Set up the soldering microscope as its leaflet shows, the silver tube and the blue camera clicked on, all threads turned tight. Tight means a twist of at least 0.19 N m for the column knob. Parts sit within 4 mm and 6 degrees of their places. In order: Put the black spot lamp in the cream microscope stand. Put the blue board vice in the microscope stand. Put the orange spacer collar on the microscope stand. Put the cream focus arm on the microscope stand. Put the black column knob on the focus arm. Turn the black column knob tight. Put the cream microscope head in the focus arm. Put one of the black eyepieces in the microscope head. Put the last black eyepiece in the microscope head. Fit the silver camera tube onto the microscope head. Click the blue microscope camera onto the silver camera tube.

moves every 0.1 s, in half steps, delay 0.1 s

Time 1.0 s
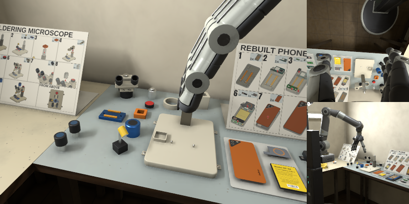C528 R533521299500600500402500518152t500408676i530590678m500590678r470590678e452414256

hold
B505500500
B518500500
B533500500
B540500500
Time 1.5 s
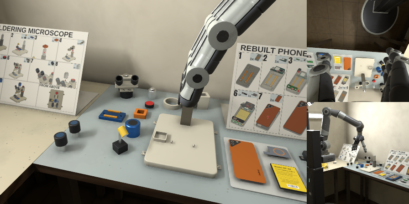C528 R533521302500600501402500518152t500408676i530590678m500590678r470590678e453414260

B537500500
B524500500
hold
hold
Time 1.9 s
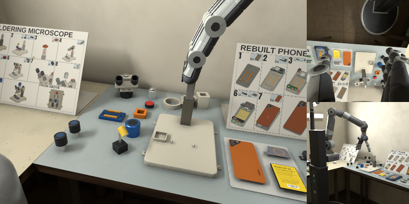C528 R536521318500600500402500518152t500408676i530590678m500590678r470590678e455414275

hold
hold
hold
hold
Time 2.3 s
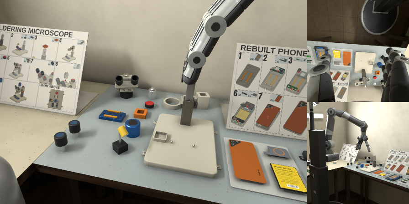C528 R536521317500600500402500518152t500408676i530590678m500590678r470590678e455414274

R488506511t500502500i500498500m500498500r500498500
R473516525500498500500t500510500i500489500m500489500r500489500
R458538537500490500500t500512500i500488500m500488500r500488500
R449560543500480500500t500510499i500489499m500489499r500489499
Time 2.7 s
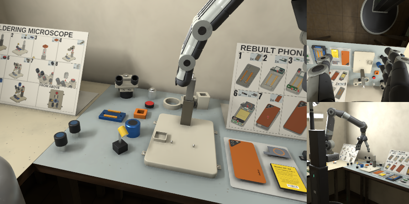C528 R533523320500600500402500518152t500411677i530586679m500586679r470586679e455414275

R440568554502474501500t500508499i500490499m500490499r500490499
R431564562503468499500t500507500i500489500m500489500r500489500
R425558565503464499500t500506500i500488500m500488500r500488500
R422556566504462501500t500507500i500488500m500488500r500488500
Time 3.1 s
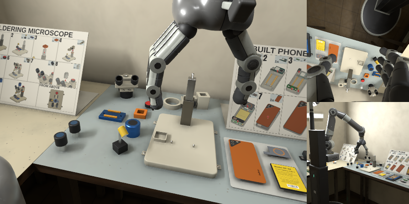C528 R520537332500600500400500498125t500423676i530571678m500571678r470571678e457414278

R426560563504460501500t500508500i500488500m500488500r500488500
R431566560503460499500t500509499i500488500m500488500r500488500
R432572558503460499500t500509499i500488500m500488500r500488500
R431572560503462502500t500510500i500488500m500488500r500488500
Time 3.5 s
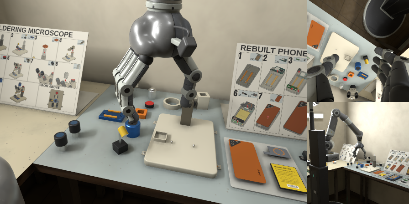C528 R502552347500600502406500465098t500433676i530554678m500554678r470554678e461416284

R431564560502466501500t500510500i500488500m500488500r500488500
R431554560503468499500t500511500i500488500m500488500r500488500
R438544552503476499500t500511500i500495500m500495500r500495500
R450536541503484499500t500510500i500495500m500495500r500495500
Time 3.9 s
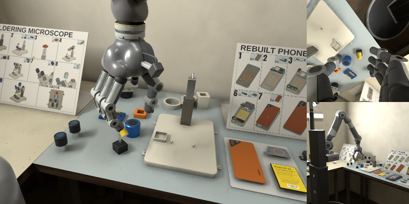C528 R486566360499600502418500442073t500444676i530540678m500540678r470540678e469421296

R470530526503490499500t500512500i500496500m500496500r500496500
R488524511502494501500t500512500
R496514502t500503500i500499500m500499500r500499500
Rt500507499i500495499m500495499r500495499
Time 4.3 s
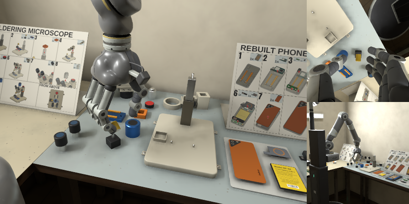C528 R481572365499600503423501437057t500456676i530536678m500536678r470536678e472424304

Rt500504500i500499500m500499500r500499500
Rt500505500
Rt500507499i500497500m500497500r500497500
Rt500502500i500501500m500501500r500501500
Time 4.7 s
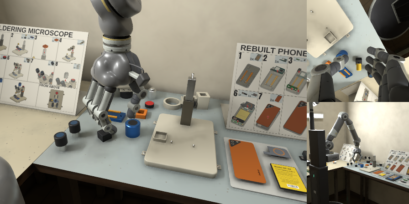C528 R481573365499600503423501437051t500461676i530535678m500535678r470535678e472425304

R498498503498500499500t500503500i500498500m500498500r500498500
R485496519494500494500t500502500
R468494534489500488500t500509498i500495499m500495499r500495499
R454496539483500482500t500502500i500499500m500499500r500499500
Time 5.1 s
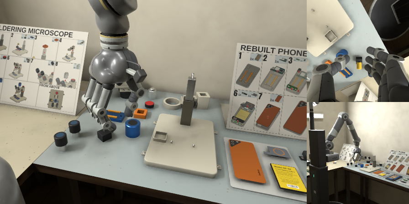C528 R479572368501600500423501437045t500464676i530533678m500533678r470533678e471425306

R453500538480500479500t500509498i500495499m500495499r500495499
R465502530486500486500t500498501i500501500m500501500r500501500
R479502520491500492500
R492502509
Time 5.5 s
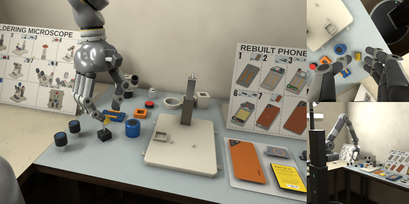C528 R471572375513599489423503436036t500470674i530530677m500530677r470530677e463428317

hold
Ri500501501m500501501r500501501
hold
hold
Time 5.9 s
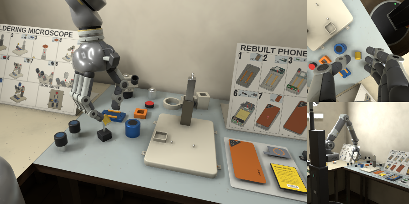C528 R470572376514598488423503436042t500467676i530532678m500532678r470532678e462430320

R498510503509498508500
R495522504518496517500
R495538504522494522500
R496552507523494523500
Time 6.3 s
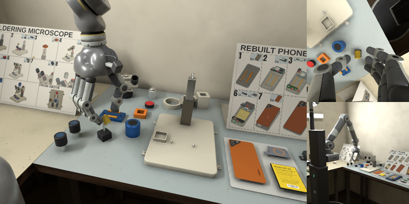C528 R469575376509599494424503436043t500467676i530532678m500532678r470532678e465429318

R497564505519496518500
R497564501511498512500
R497554501
R500542500
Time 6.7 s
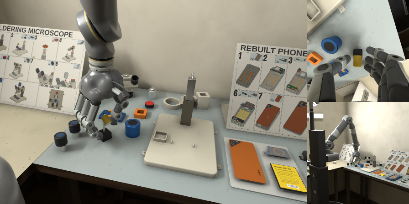C528 R468587378496600507426501433043t500466676i530532678m500532678r470532678e475435321

R500526500
R500514500503500499500
hold
hold
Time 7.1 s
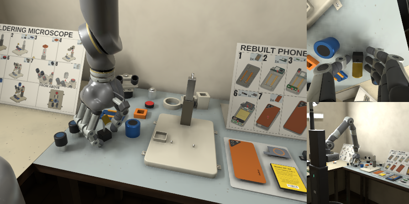C528 R468594378495600508425502433043t500466676i530532678m500532678r470532678e476439325

hold
Rt500508500i500491500m500491500r500491500
R500502500t500511500i500487500m500487500r500487500
Rt500512500i500488500m500488500r500488500
Rt500502499i500499499m500499499r500499499
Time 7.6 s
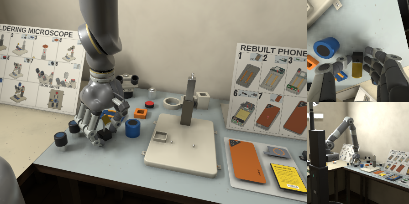C528 R468594378495600508425502433031t500472676i530526679m500526679r470526679e476439325

Rt500504498i500501499m500498498r500501499
Rt500507496i500500498m500495497r500500498
Rt500507497
Rt500508498i500497499m500492498r500497499
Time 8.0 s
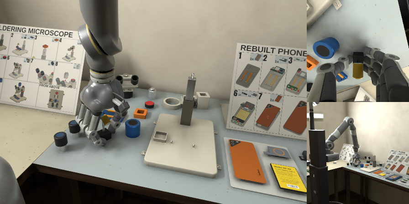C528 R468595378495600508425502433029t500474675i530522677m500526678r470522677e476439325

Rt500506499m500491498
hold
R501498498499504502500
R501486498498526503500t500506498
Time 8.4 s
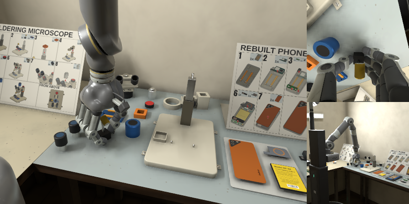C528 R468594378495600508425502433028t500476675i530519676m500527678r470520676e476439325

R503472499498550503500m500490497
R504466501497568505500
R510466499494578506500
R514468497493580507500
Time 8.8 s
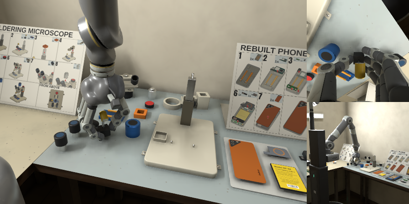C528 R468590378495600508407498462028t500476675i530519676m500527679r470519676e473435323

R514472497496580507500
R518476498496580507500
R521480497493580507500
R524482497494580506500
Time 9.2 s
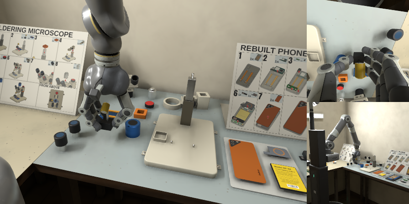C528 R471584377495600507402493516028t500476675i530519676m500527678r470519676e469431319

R522484496494580506500
R522488496494580506500
R524492497494580506500
R525494495494580506500
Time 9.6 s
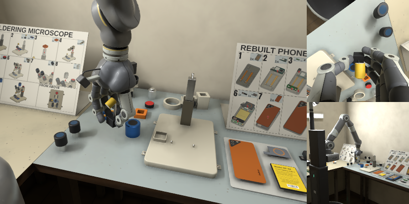C528 R477580376494600506436491576028t500476675i530519676m500527678r470519676e465430318

R525496495494580506500
R523498494494580506500
R525500495493580503500
R525500495493580503500
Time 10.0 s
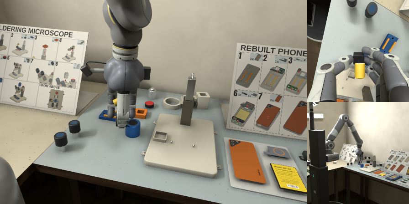C528 R481579375493600506486493599028t500476675i530519676m500527678r470519676e462430320

R522500496494580506500
R524502497494580506500
R525502495493580503500
R523502494493580503500e479510520
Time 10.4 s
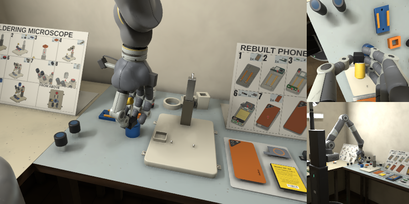C528 R487579374493600505553500585028t500476675i530519676m500527678r470519676e460431322

R522502496493580503500e481512521
R524502497492580504500e484512520
R526502498493580503500e484514520
R524500500493580503500e484514520
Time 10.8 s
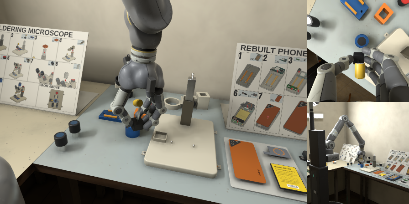C528 R493580373492600504593506537028t500476675i530519676m500527678r470519676e456433327

R524498500493580503500e483516522
R527496503493580503500e483516522
R527496503493580503500e482518524
R527494503493580503500
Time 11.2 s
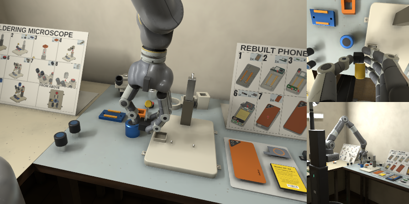C528 R498580374492600503597508476028t500476675i530519676m500527678r470519676e452437332

R525494505493580503500
R527494506493580503500
R529496507492580502500
R529502507492580502500
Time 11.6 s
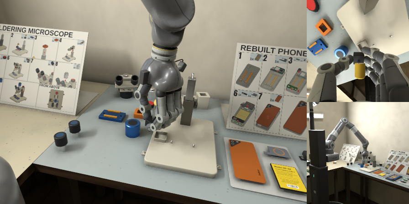C528 R504578375492600503564508423028t500476675i530519676m500527678r470519676e448441337

R525512505493578503500
R519520503493570503500
R512524503494562501500
R506522502496548499500
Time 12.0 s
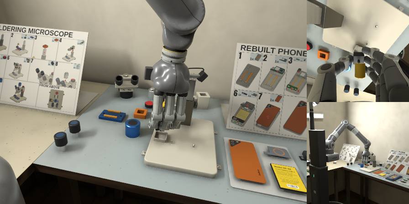C528 R510581376491600502510503401028t500476675i530519676m500527678r470519676e446449345

R502518501497536501500
R500516500497524501500
R501512498498514499500
R501506498500506500500
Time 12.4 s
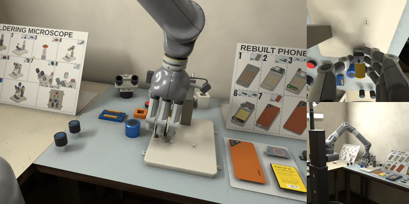C528 R511585376491600502480500402028t500476675i530519676m500527678r470519676e444455349

hold
R500500500
hold
hold
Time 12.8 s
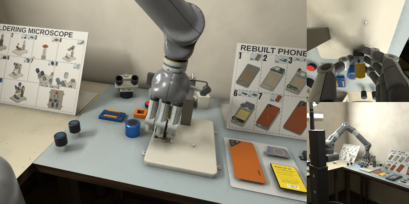C528 R511586376491600502477500403028t500476675i530519676m500527678r470519676e444456349

hold
hold
R500502500497500501500
R500504500496500499500
R501504503496500499500t500505499m500489497
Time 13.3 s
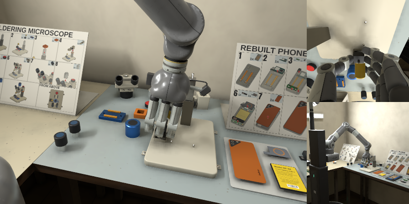C528 R511586376491600501478499403028t500476675i530519676m500527678r470519676e444456350

R499506502
R500508500
R501510498
R500510500
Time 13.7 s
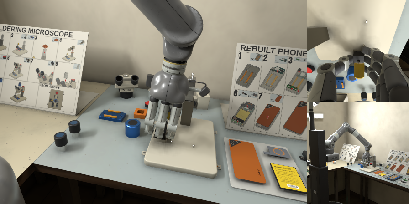C528 R511588376491600499478497403028t500475675i530519676m500526678r470519676e443458351

R500510500
R500500500
hold
hold
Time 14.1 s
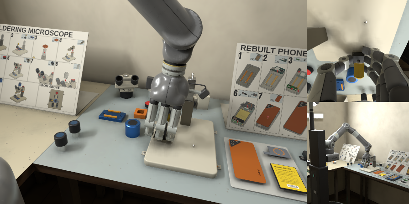C528 R511589376491600499477497403028t500475675i530519676m500526678r470519676e444459351

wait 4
R499502502
R499508502502498501500
R499510502
hold
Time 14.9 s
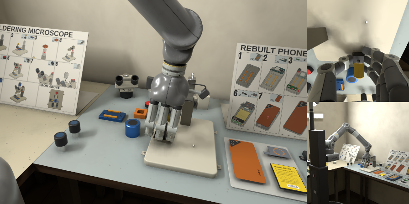C528 R511589376491600499478497403028t500475675i530519675m500526678r470519676e444459351

hold
R501500503
R501492503
R499490502
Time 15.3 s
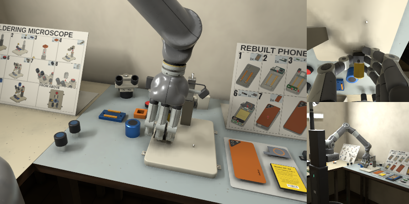C528 R511589376491600499478497402028t500475675i530519676m500526678r470519676e443459351

R499488502
hold
hold
hold
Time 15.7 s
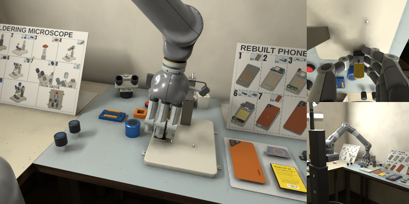C528 R510587377491600500478498402028t500475675i530519676m500526678r470519676e444457350

R501494496501500498500
R502490494504502498500
R501492496
R501496498
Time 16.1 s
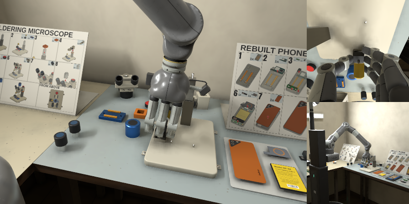C528 R511586376492600502477500403028t500475675i530519676m500526678r470519676e443456350

hold
hold
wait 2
R500502500500498500500
R500504500
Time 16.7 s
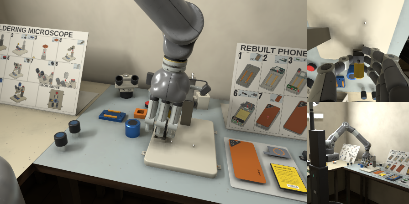C528 R511586376492600502477500403028t500475675i530519676m500526678r470519676e443456349

R500506500
R500506500
R500508500
R500510500
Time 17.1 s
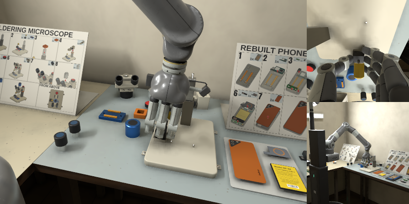C528 R511587376492600502478500402028t500475675i530519676m500526678r470519676e444456350

R501512498
R501510498
R500508500
R500498500
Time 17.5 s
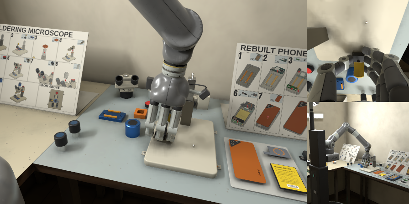C528 R511589376492600501478500402028t500475675i530519676m500526678r470519676e444458351

hold
hold
R500500500
hold
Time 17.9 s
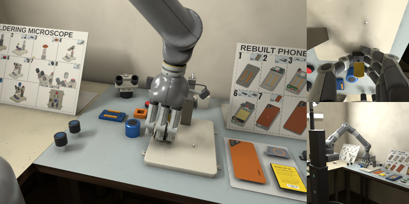C528 R511589376492600501478500402028t500475675i530519676m500526678r470519676e444457350

Rt500507498i500499500m500489496r500499500
hold
R500504500
hold
R502504501
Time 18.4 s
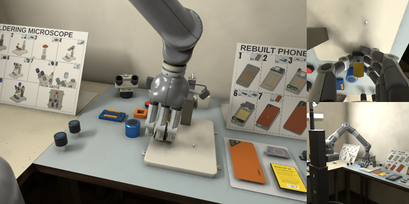C528 R511589376492600501478500402027t500475675i530518676m500526678r470519676e444458350

hold
R500504500
R500502500
R501500498
hold
R497498501
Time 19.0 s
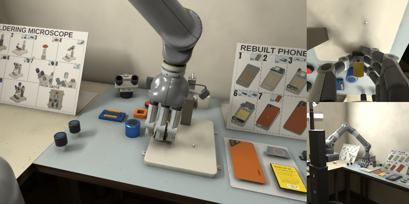C528 R511589376492600501478499402027t500475675i530518676m500526678r470518676e444458350

R497500501
R500502500
R501504498
R501506498
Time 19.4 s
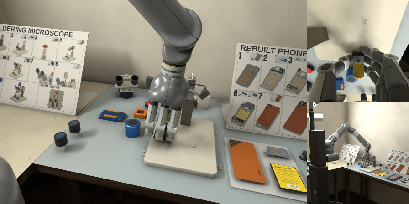C528 R510589376492600501478500402027t500475675i530518676m500526678r470518676e444457350

hold
hold
R499504502i500503502m500489497
hold
